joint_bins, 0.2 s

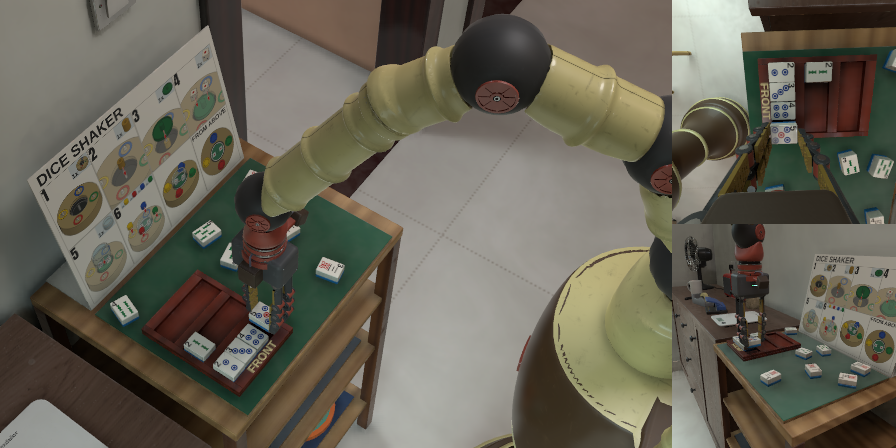R joints -15 26 32 86 0 35 -67, 604 153 73, 1 0 -100, 99 -15 1, 41. Torso joints 252. Camera 197 887 1396, 23 -56 -79, -90 -42 4

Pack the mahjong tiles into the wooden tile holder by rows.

128 130 129 127 128 126 128 68 128
